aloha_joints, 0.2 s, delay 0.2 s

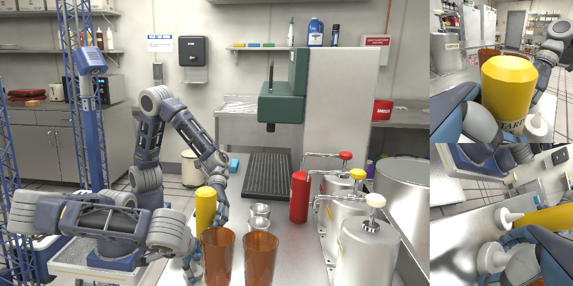R joints -81 -63 -88 101 -24 79 -109, 535 -369 15, 29 5 -96, -17 98 0, 44, tips 12 8 105, 20 65 106, 5 65 105, -8 34 55. L joints -46 15 -22 120 -88 -51 122, 536 -227 81, -46 -66 -60, -82 57 0, 64, tips 13 -3 104, 18 -86 105, 3 -72 105, -11 -73 102. Torso joints 375. Camera 709 -1013 554, -17 94 -29, 98 18 0
[-0.801, 0.255, -0.381, 2.089, -1.528, -0.893, 2.125, 0.79, 0.013, -0.003, 0.104, 0.018, -0.086, 0.105, 0.003, -0.072, 0.105, -0.011, -0.073, 0.102, -1.422, -1.105, -1.531, 1.755, -0.411, 1.384, -1.897, 0.55, 0.012, 0.008, 0.105, 0.020, 0.065, 0.106, 0.005, 0.065, 0.105, -0.008, 0.034, 0.055, 0.375]

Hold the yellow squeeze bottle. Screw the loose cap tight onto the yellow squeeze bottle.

[-0.801, 0.254, -0.381, 2.089, -1.528, -0.892, 2.125, 0.49, 0.014, -0.042, 0.096, 0.017, -0.066, 0.108, 0.004, -0.057, 0.102, -0.010, -0.069, 0.102, -1.425, -1.102, -1.525, 1.747, -0.406, 1.398, -1.900, 0.34, 0.015, 0.044, 0.095, 0.018, 0.046, 0.100, 0.005, 0.046, 0.099, -0.008, 0.034, 0.051, 0.375]
